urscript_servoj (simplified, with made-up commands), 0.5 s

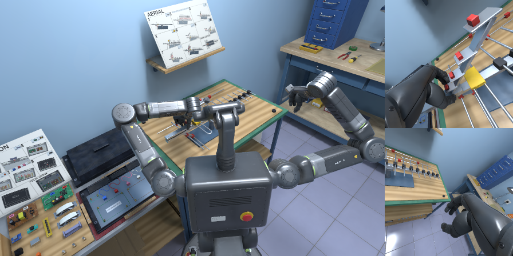R joints 152 81 -83 120 96 -105 44, 356 -366 1125, 10 -1 -99, 99 -10 10, 28, tips 15 25 124, 24 68 125, 7 68 125, -10 40 66, -21 39 60. L joints 131 33 -103 116 80 -98 115, 488 139 956, 2 -1 -100, -81 -59 -1, 21, tips 15 -26 125, 24 -61 126, 7 -62 125, -10 -43 56, -22 -42 51. Torso joints 170. Base. Camera -435 109 1739, 75 -1 -66, -6 -100 -6
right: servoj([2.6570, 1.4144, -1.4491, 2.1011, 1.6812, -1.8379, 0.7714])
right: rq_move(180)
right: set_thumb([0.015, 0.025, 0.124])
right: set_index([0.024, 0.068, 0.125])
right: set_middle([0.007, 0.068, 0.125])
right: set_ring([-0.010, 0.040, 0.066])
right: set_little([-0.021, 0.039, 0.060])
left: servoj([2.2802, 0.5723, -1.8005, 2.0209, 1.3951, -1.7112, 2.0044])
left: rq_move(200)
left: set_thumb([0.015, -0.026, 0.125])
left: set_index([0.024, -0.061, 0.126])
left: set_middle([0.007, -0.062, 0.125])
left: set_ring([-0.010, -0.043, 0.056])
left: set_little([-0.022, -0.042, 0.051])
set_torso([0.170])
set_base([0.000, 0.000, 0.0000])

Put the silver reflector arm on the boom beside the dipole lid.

right: rq_move(181)
left: servoj([2.2675, 0.5709, -1.8090, 2.0341, 1.3772, -1.7096, 2.0317])
left: rq_move(239)
left: set_thumb([0.018, -0.049, 0.118])
left: set_index([0.022, -0.050, 0.122])
left: set_middle([0.005, -0.053, 0.122])
left: set_ring([-0.011, -0.042, 0.056])
left: set_little([-0.021, -0.041, 0.052])
set_base([0.000, 0.000, 0.0001])
